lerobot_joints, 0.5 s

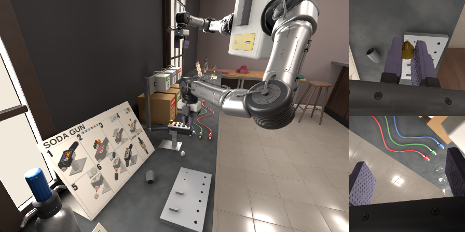R joints 25 93 -17 134 -83 91 16, 327 -402 510, 4 3 -100, 47 -88 -1, 94. L joints 36 42 -69 117 47 -90 126, 373 172 205, 1 0 -100, -85 52 0, 16. Torso joints 636. Base. Camera 517 824 549, -11 -90 -42, -99 11 1
{"right_j1.pos": 25.0, "right_j2.pos": 92.9, "right_j3.pos": -16.8, "right_j4.pos": 134.4, "right_j5.pos": -82.7, "right_j6.pos": 91.1, "right_j7.pos": 15.6, "right_grip.pos": 100, "left_j1.pos": 35.7, "left_j2.pos": 41.8, "left_j3.pos": -69.1, "left_j4.pos": 116.5, "left_j5.pos": 47.2, "left_j6.pos": -90.2, "left_j7.pos": 125.7, "left_grip.pos": 17, "t1.pos": 636.2, "forward.pos": 0.0, "left.pos": 0.0, "turn_left.pos": 0.0}

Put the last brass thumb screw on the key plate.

{"right_j1.pos": 25.0, "right_j2.pos": 92.8, "right_j3.pos": -16.8, "right_j4.pos": 134.4, "right_j5.pos": -82.6, "right_j6.pos": 91.1, "right_j7.pos": 15.6, "right_grip.pos": 100, "left_j1.pos": 29.6, "left_j2.pos": 29.4, "left_j3.pos": -64.7, "left_j4.pos": 114.9, "left_j5.pos": 39.6, "left_j6.pos": -99.0, "left_j7.pos": 159.5, "left_grip.pos": 11, "t1.pos": 636.0, "forward.pos": 0.0, "left.pos": 0.0, "turn_left.pos": 0.0}
